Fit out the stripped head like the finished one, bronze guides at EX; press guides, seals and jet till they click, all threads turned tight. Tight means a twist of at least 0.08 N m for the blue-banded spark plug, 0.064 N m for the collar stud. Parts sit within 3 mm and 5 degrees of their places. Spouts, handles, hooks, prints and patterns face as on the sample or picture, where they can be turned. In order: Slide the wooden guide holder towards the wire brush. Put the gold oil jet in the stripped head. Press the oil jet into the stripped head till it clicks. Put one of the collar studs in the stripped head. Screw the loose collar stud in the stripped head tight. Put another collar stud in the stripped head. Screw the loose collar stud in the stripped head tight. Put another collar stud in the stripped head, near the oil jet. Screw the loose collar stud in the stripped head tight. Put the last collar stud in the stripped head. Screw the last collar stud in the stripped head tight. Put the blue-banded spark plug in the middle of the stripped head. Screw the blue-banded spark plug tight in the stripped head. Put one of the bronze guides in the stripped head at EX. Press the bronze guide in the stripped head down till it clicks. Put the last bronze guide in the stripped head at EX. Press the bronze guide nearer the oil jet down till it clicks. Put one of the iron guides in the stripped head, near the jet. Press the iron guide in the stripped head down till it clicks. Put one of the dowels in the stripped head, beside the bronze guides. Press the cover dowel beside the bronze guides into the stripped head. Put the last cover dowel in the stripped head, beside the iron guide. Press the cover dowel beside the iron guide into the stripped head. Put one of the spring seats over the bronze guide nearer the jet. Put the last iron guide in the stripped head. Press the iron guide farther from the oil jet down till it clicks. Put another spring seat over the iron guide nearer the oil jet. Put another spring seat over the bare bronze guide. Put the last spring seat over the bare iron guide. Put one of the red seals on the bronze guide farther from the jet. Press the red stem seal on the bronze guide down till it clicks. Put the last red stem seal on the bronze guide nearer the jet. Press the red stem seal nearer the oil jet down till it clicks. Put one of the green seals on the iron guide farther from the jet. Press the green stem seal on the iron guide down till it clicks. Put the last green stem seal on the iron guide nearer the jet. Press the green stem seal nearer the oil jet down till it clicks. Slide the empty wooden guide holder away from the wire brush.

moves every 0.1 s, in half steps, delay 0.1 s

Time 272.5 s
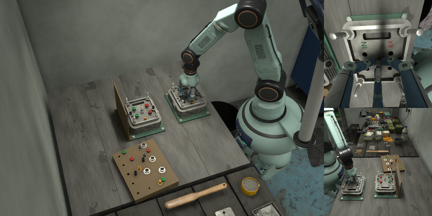C546 R534802559500600499598500479021t500481647i517509646m484509647e581672534

R500500500501496498500m499501500
R500500500500484500500
R500498500500464500500
R500498500500432500500
R500500500500404500500
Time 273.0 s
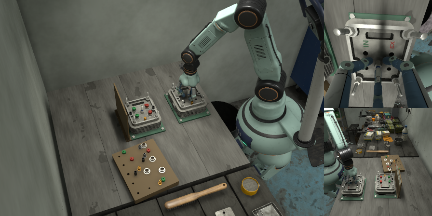C546 R534802559500600500600500493028t500478646i519511647m481511647e581672534

R500500500499392502500
R500500500499392502500
R500500500500390500500
R500500500500390500500
R500500500497390501500
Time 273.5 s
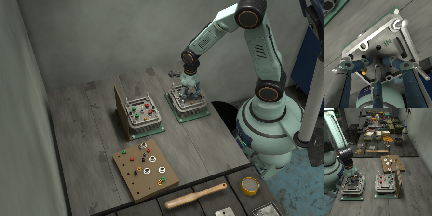C546 R534802559500600500561500579028t500478646i519511647m481511647e581672533

R500500500497390501500
R499500502500390500500
R500500500500390500500
R500500500500390500500
R500500500499390502500
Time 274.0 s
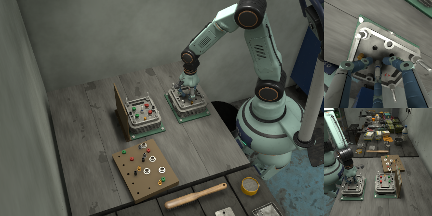C546 R534802559500600500462500593028t500478646i519511647m481511647e581672534

R500500500499392502500
R500500500500390500500
R500500500500392500500
R500500500498394499500
R502500501500396500500
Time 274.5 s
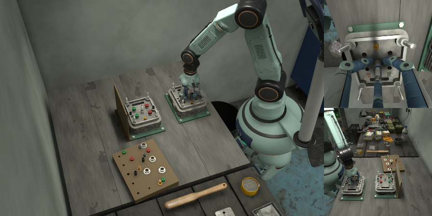C546 R534802559500600500401500514028t500478646i519511647m481511647e581672533

R500500500500396500500
R500500500500398500500
R500500500500400500500
R500500500500398500500
R500500500500400500500
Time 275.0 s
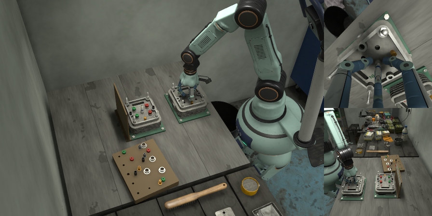C546 R534802559500600500433500426028t500478646i519511647m481511647e581672533

R500500500500400500500
R500500500498402499500t500505500i495497500m504497500
R500500500497418501500
R500500500499438502500t500505500i495497500m504497500
R500500500502466501500t500505500i495497500m505497500
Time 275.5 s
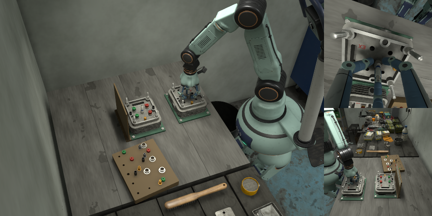C546 R534802559500600500516500401021t500481647i516509647m483509647e581672534

Rt500505500i495497500m505498500
Rt500505500i497498499m505498500
Rt500501499i497498498m502499499
R500502500500508500500t500505497i491495495m508495496
R500502500500544500500t500510494i485491491m513492491
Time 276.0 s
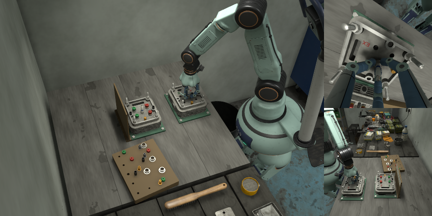C546 R534802559500600501531501405013t500486647i513507648m487507648e582672533

R500500500500582500500t500509496i486493493m512493493
R500500500500598500500t500509496i486493492m512493493
R500500500500600500500t500510495i484492491m513492492
R500500500500600500500t500512494i483491490m515491491
R500500500501602498500
